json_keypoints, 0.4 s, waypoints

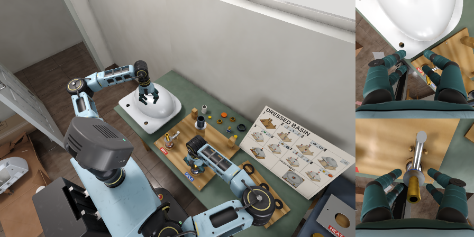R 365 -51 113, 0 -1 -100, 21 -98 1, 49, tips 18 -33 131, 19 33 130, -19 33 131, -19 -34 131. L 411 371 248, 0 0 -100, 81 -59 0, 33, tips 19 25 131, 19 -25 131, -19 -25 131, -19 25 131. Base. Camera 111 -288 1013, 35 47 -81, 74 -67 -7
{"right": {"points": [365.1, -50.1, 233.2, 357.9, -16.9, 113.0, 372.3, -84.6, 113.3], "thumb": [18.4, -32.8, 130.6], "index": [18.6, 32.6, 130.4], "middle": [-18.6, 32.9, 130.7], "ring": [-18.6, -33.7, 130.5]}, "left": {"points": [411.6, 371.2, 368.1, 432.9, 355.5, 248.1, 389.8, 386.9, 248.1], "thumb": [18.8, 24.8, 131.2], "index": [18.6, -24.6, 130.9], "middle": [-18.6, -24.8, 131.1], "ring": [-18.6, 24.6, 131.0]}, "base": [0.0, 0.0, 0.000]}

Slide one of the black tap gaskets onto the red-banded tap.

{"right": {"points": [390.2, -88.9, 306.0, 386.8, -69.8, 185.9, 394.1, -108.9, 186.1], "thumb": [18.5, -16.6, 128.2], "index": [18.6, 10.0, 126.1], "middle": [-18.6, 10.4, 126.4], "ring": [-18.6, -11.1, 126.2]}, "left": {"points": [411.3, 371.2, 368.3, 433.0, 355.3, 248.2, 389.3, 387.1, 248.3], "thumb": [18.8, 25.0, 131.2], "index": [18.6, -25.5, 130.9], "middle": [-18.6, -24.7, 131.1], "ring": [-18.6, 24.9, 131.1]}, "base": [0.1, 0.0, 0.000]}
